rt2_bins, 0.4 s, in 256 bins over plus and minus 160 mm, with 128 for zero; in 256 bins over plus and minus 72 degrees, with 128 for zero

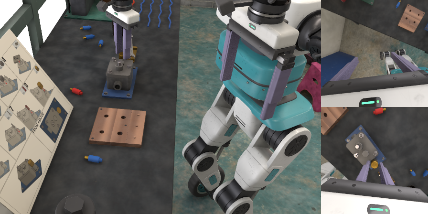R 410 -275 85, 0 0 -100, 24 -97 0, 36. L 370 310 305, 0 0 -100, 0 -100 0, 128. Base. Camera 802 740 727, -37 -68 -63, -90 44 6

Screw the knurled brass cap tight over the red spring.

0 128 128 128 128 128 164 255 128 128 128 128 128 128 0 128 128 128
